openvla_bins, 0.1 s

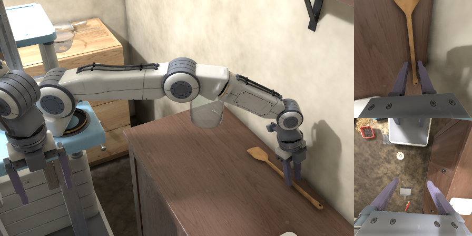R -274 152 737, 0 79 62, 89 -28 37, 80. L 350 183 1053, 24 79 56, 83 -47 30, 25. Camera 825, 0 -79 -62

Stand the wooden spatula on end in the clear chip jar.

128 128 128 128 128 128 255 128 130 129 128 128 128 80
